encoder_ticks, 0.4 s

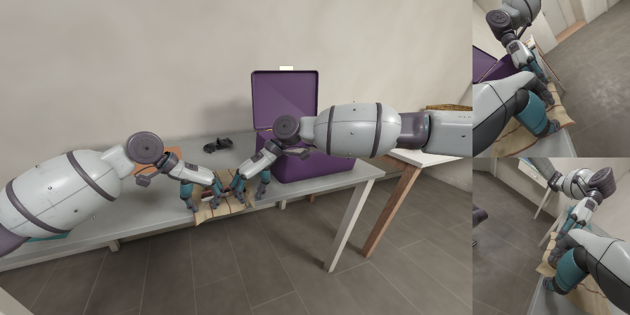R joints -37 122 69 103 131 -56 -62, 706 -199 823, 0 6 -100, -2 100 6, 40, tips 21 28 153, 30 88 154, 6 88 154. L joints 107 34 -63 103 93 -70 -27, 705 -42 823, 0 -8 -100, -2 100 -8, 39, tips 21 -28 153, 30 -88 155, 6 -88 154. Torso joints 241. Base. Head -16 28. Camera 277 -25 1215, 85 -24 -47, -28 -96 0
1632,3440,2829,3216,3542,1410,1343,40,21,28,153,30,88,154,6,88,154,3261,2434,1330,3224,3110,1249,1746,39,21,-28,153,30,-88,155,6,-88,154,241,0,0,2048,1865,2364

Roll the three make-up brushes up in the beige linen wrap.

1661,3414,2833,3243,3541,1425,1380,49,21,22,153,30,94,154,6,94,154,3269,2451,1351,3257,3099,1261,1791,51,22,-21,153,30,-95,155,6,-95,154,241,0,0,2048,1865,2364
